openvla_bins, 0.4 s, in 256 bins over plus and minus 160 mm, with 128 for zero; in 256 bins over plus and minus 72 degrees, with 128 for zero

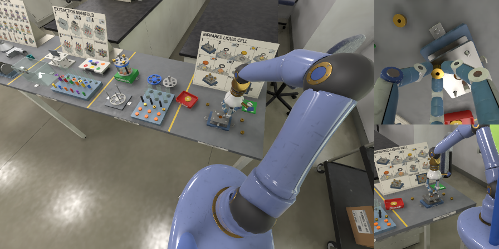R 219 -63 788, -1 53 85, -98 15 -11, 15, tips 0 -15 146, 14 8 147, -13 9 147. Base. Camera 701, 0 -53 -85

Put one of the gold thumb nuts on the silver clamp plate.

128 128 128 128 128 128 40 128 125 128 131 130 128 125 130 128 128 128 128
